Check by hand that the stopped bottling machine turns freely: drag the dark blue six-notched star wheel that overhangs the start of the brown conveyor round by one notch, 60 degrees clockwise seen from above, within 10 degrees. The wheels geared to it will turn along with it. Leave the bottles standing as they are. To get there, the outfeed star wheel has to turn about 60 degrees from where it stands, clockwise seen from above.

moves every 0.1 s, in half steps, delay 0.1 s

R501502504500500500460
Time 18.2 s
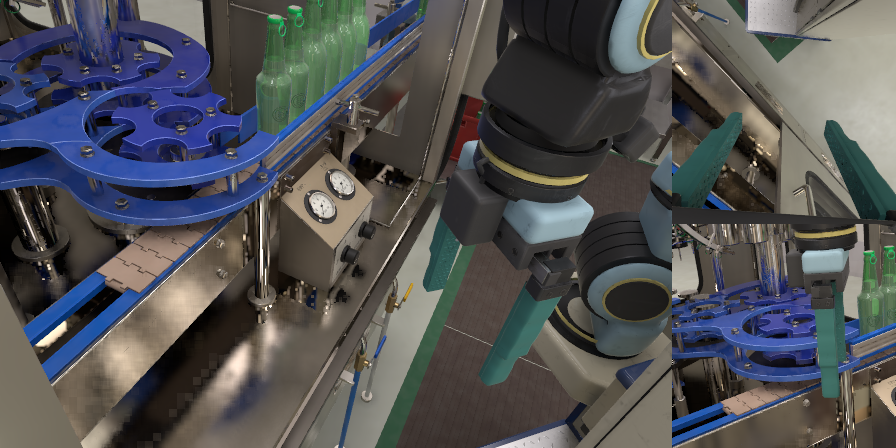C541 R530578313500600501531500405080e609506357

R497502514500502500460
R489500526500508500460
R480500545500514500460
R468502563500520500460
R461502578500524500460
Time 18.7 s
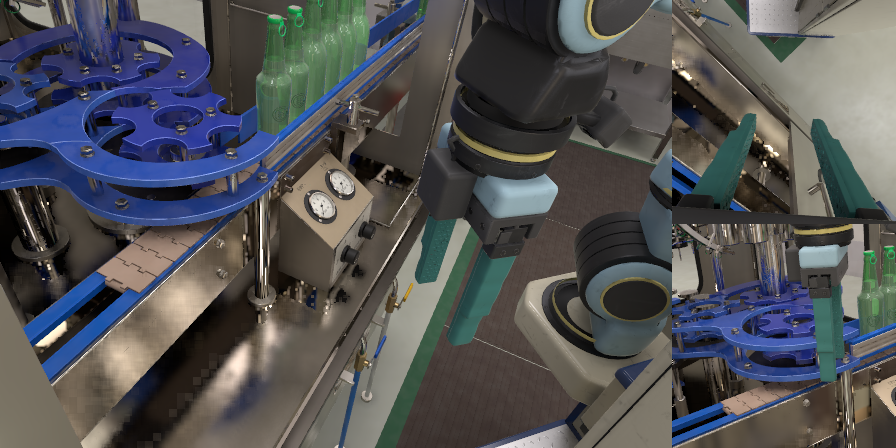C541 R525578322500600501522501402044e608506358

R453504589500528500460
R450504597500530500465
R449506598500530502500
R450504597500530502500
R448506596500530500500
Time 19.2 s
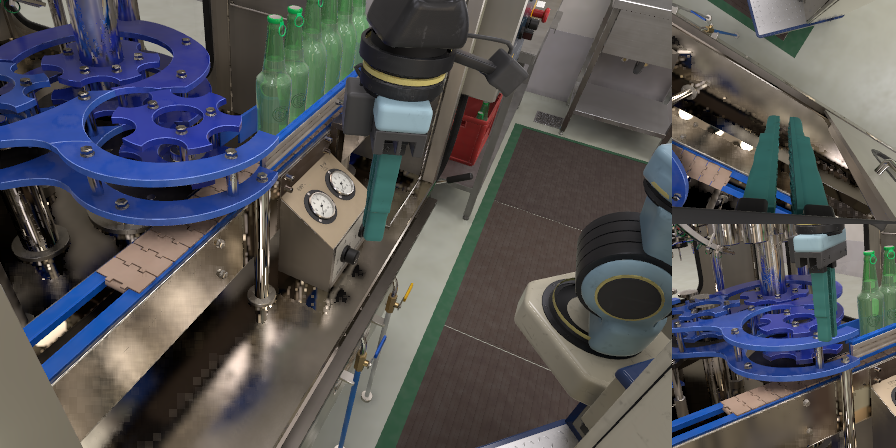C541 R513579344500600500497500400004e603506361

R448508596500530500500
R450508597500530500500
R450510597502530500500
R450512597502530502500
R450512595500530502500
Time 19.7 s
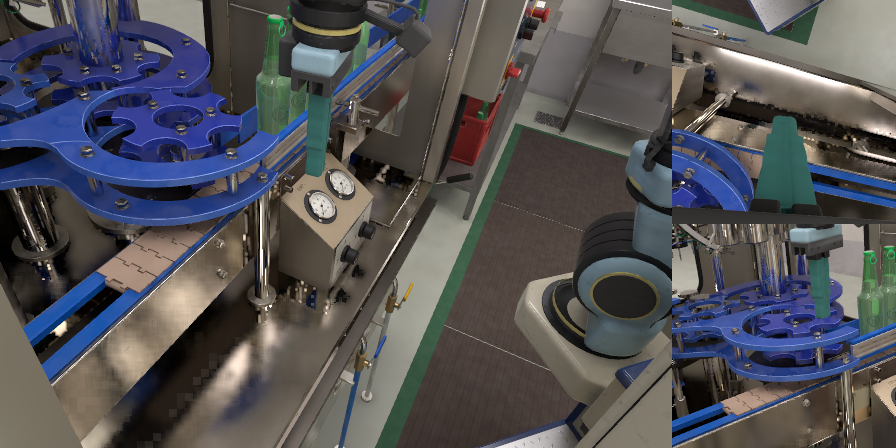C541 R499581370501600500469500405000e590507369

R450514595500532500500
R450516595500530500500
R450518595500530502500
R450520597500530502500
R450524595500530500500e440530550
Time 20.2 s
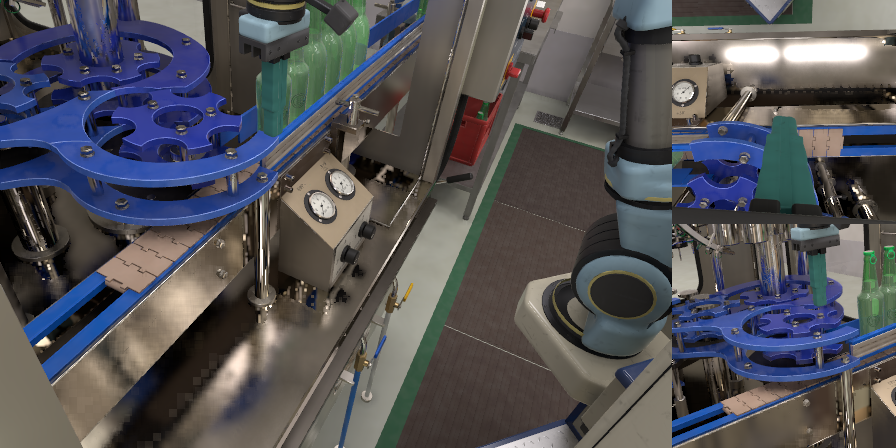C541 R484585398500600499441500420000e573513382

R450526593500530500500
R450530593502530500500
R451534591502530500500
R453538589500530502500
R459542582500528502500
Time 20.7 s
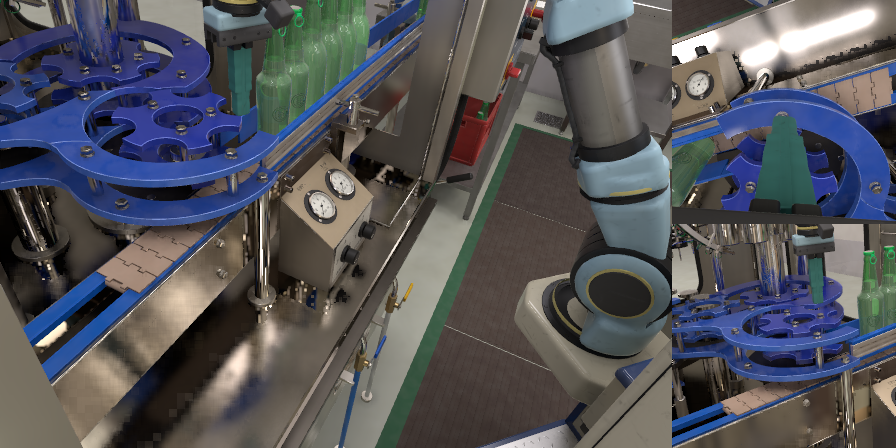C541 R470593422501600500420500440000e556524396

R463542570500526500500
R471538556500520500500
R480532541502514502500
R489520526502510502500
hold
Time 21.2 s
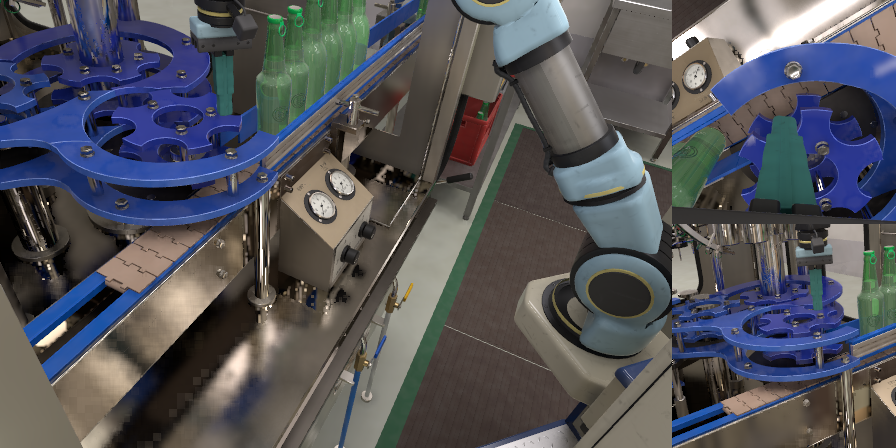C541 R463602435500600500411500454000e548532402

hold
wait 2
R501502504
R503504507
hold
hold
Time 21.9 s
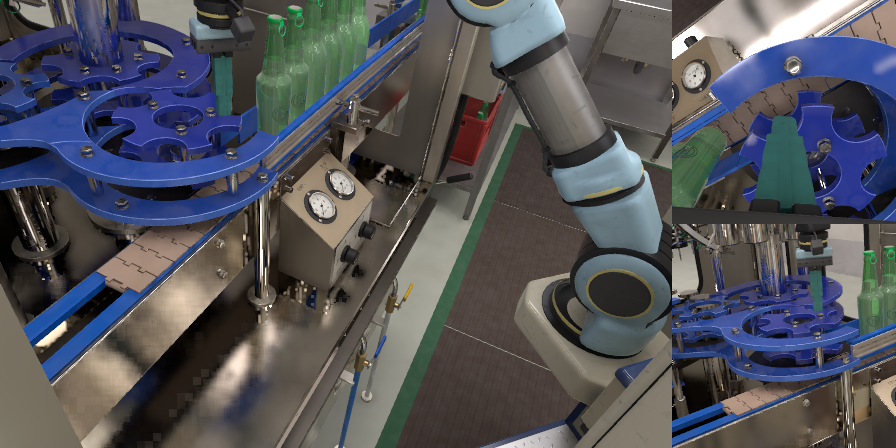C541 R463602436500600500411500455000e547533402

R501504504
R500518510500498500500
R501536516
R501548518
R501556518
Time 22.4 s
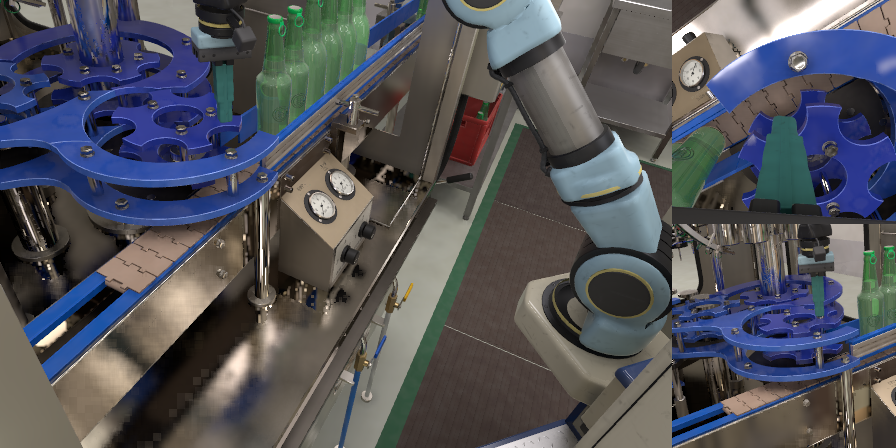C541 R463607438500600500411500454000e547534403

R500558512
R498554502
R493542495
R489532492
R486518487
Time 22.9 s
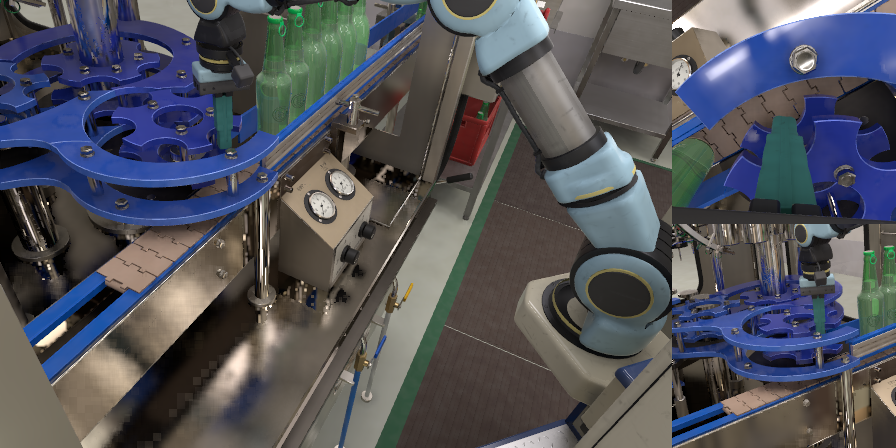C541 R462621438500600500411500454000e544538405

R483506483
R481502480
R485502483
R480502476
R475502471
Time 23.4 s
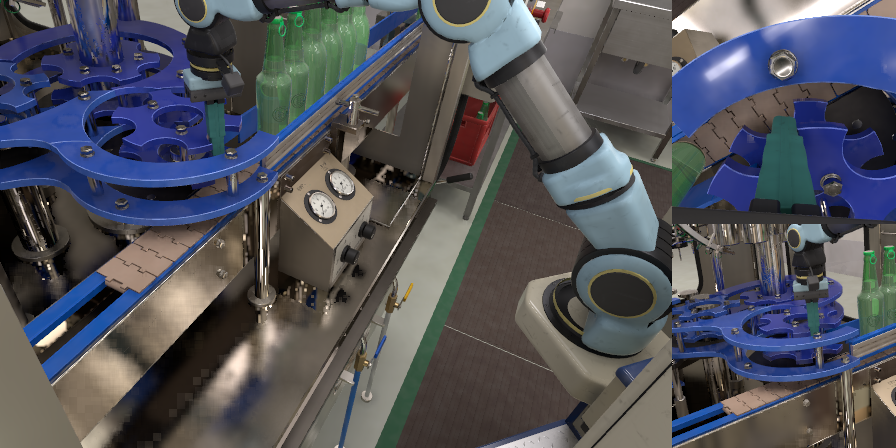C541 R460622436501600501411501454000e541539404

R473502469
R470502466e487510494
R468502464
R466502461495500505500
R463502459495502505500
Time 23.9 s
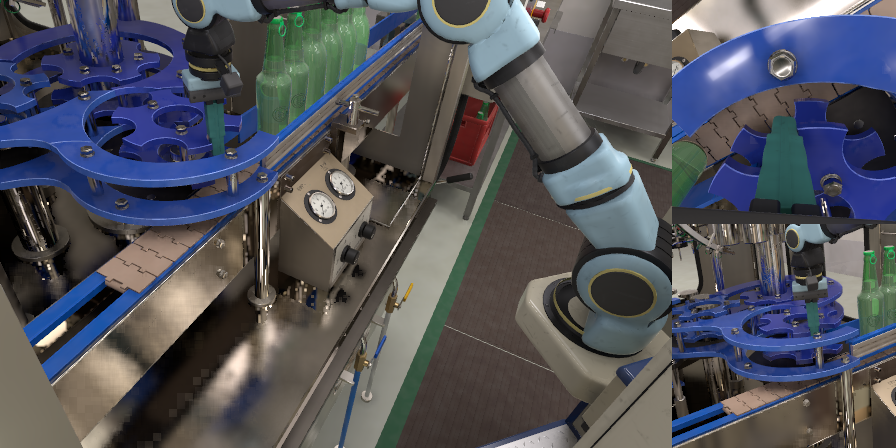C541 R460622436502600502411503455000e541539404

R461502456495504505500
R457502456495506507500
R457502456495508507500
R455502455497510508500
R455502457497512508500
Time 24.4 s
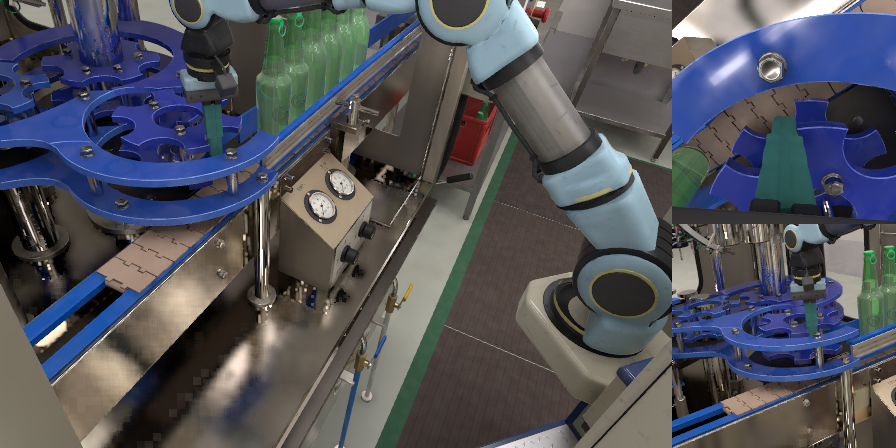C541 R459622435502600502408503461000e540540404

R453502457496512509500
R453502459496512509500
R452502461498512510500
R452502463499512508500
R452504463499512508500
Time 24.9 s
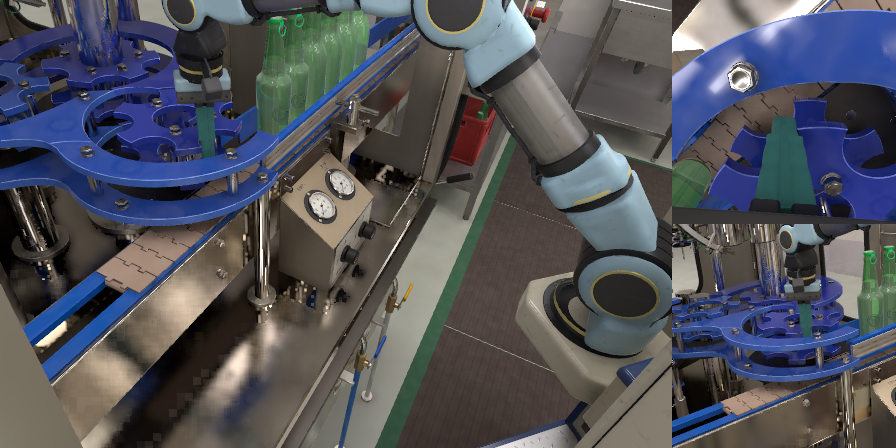C541 R456622432501600502404501472000e539540402

R452504465498512510500
R451504467498512510500
R451504467498514510500
R449504468498514510500
R447504468498514510500
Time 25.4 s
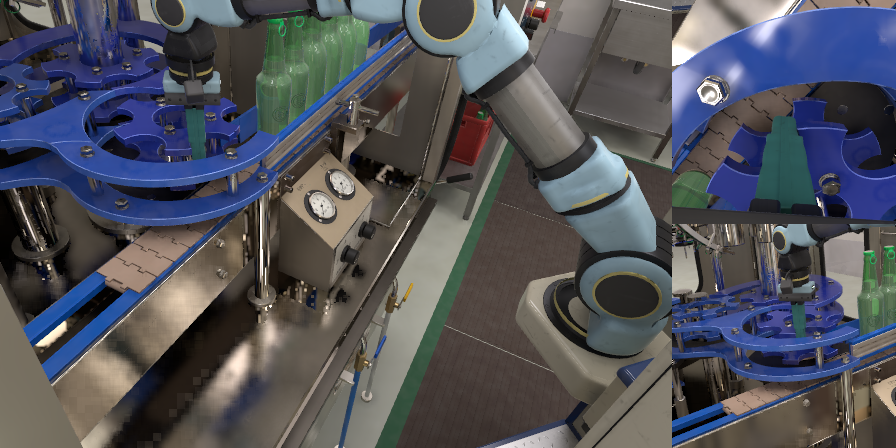C541 R452622430500600502401500485000e536542400

R445504470498518512500
R444504473499520514500
R442504475499520514500
R441504479499522514500
R438506481497524516500
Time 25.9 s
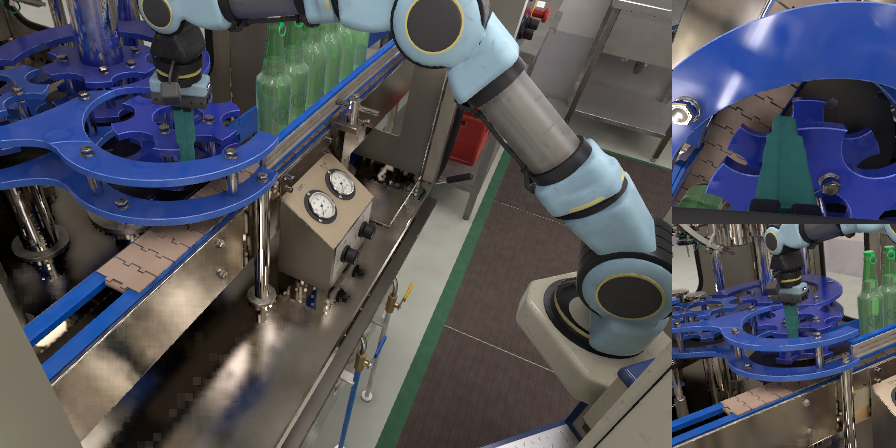C541 R448622428499600503400499502000e533545398

R438506485499526516500
R437506488499526516500
R434506492499526516500
R436506496499526516500
R437506499499526516500
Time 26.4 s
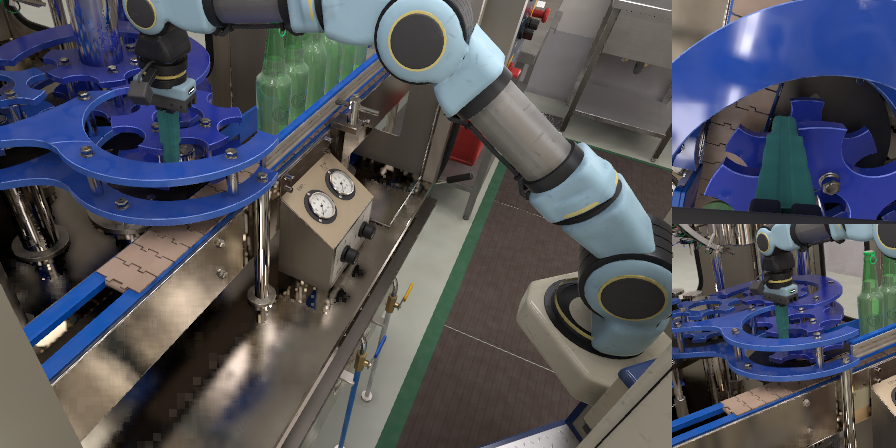C541 R442622427496600503403495525000e529549397

R440506503499528516500
R446506506499528516500
R452506507499526514500
R462506509497522514500
R470506509498514512500
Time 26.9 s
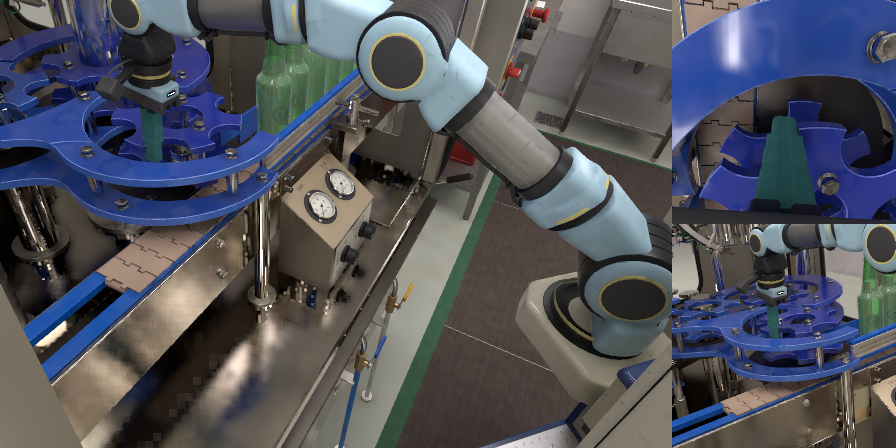C541 R434622427491600504413490548000e525554396

hold
hold
hold
R497502504
R508498503
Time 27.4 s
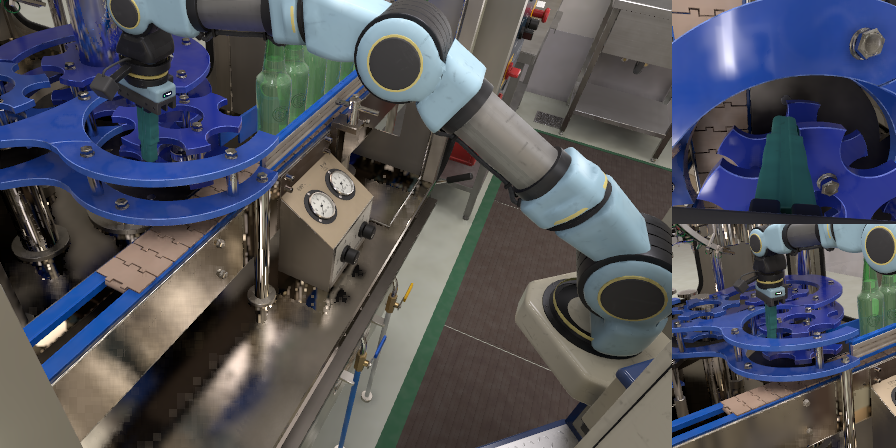C541 R433622428489599504414489550000e525554396

R516484501
R520466500
R519446497
R519432497500500500540
R520420491500500500540
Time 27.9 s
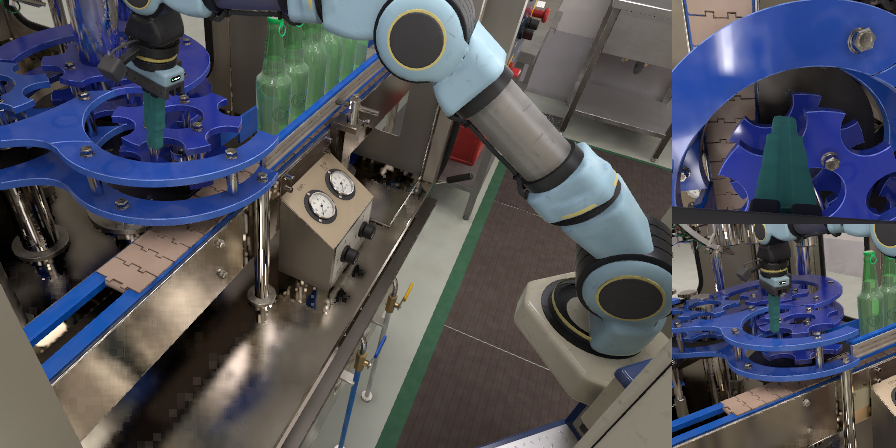C541 R437611427487599504415487550000e531545394

R523420486500500500540
R526428480500500500540
R527444476500500500540
R524462478498500500540
R519478483498500500540
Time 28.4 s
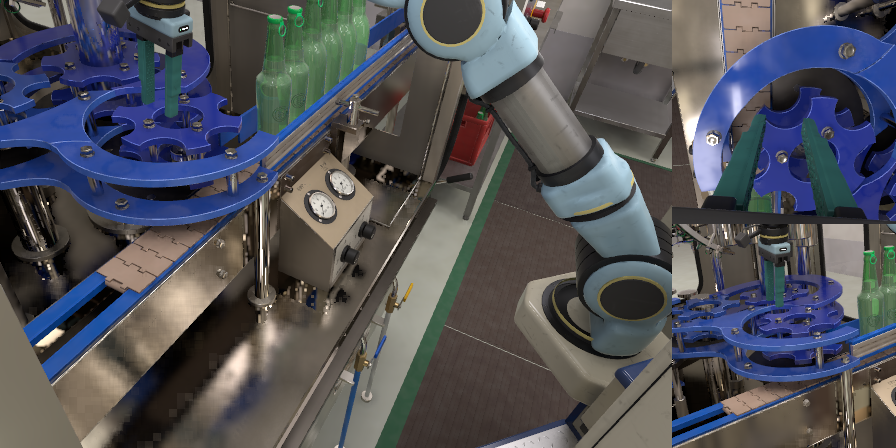C541 R442594421487599505415486550039e536538391

R510492492500500498536
hold
R502504502
hold
hold
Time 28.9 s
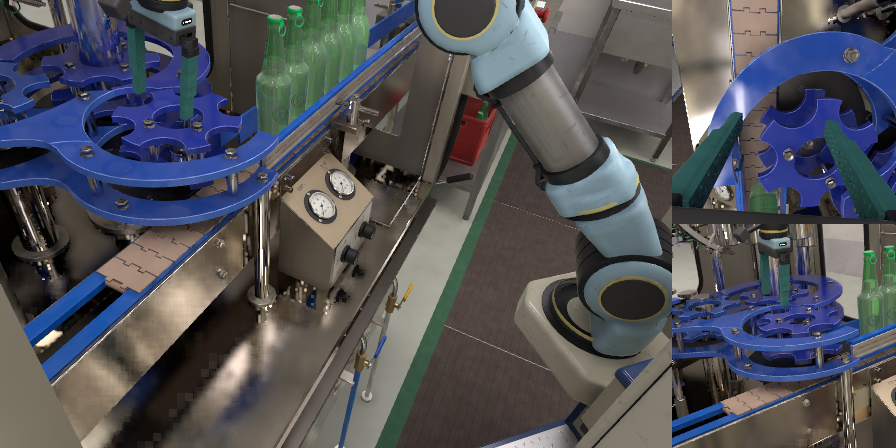C541 R444592419488599505414487550080e538536389

hold
hold
hold
hold
hold
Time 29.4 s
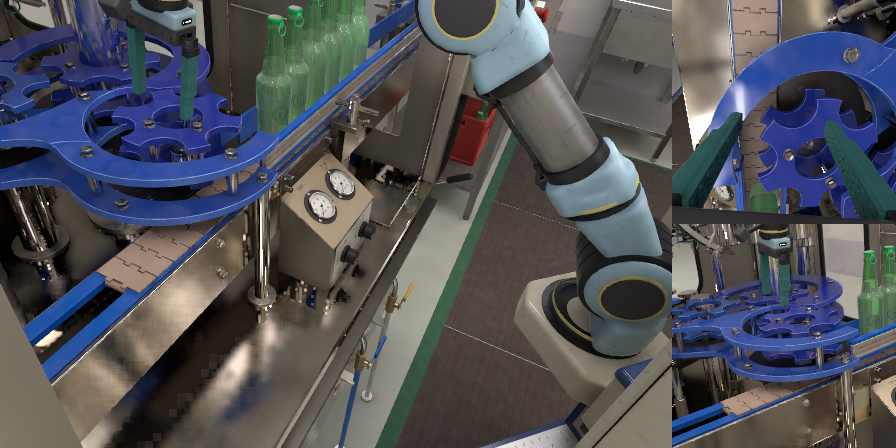C541 R444592419488599505414487550080e538536389

hold
hold
hold
hold
hold
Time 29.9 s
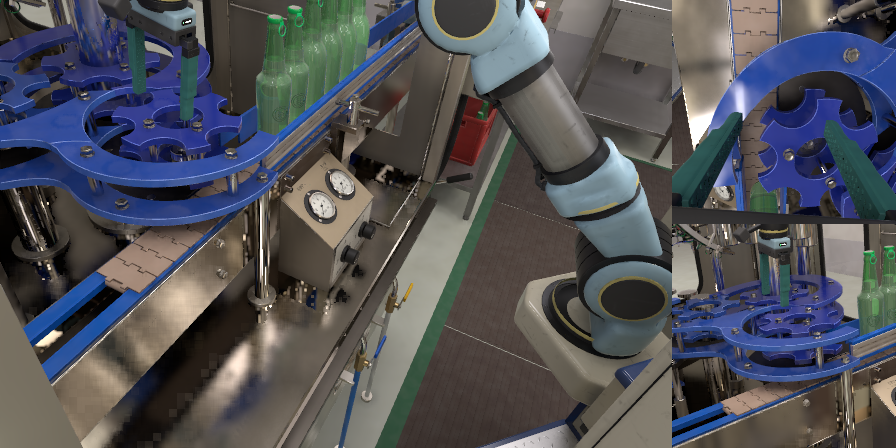C541 R444592419488599505414487550080e538536389

done
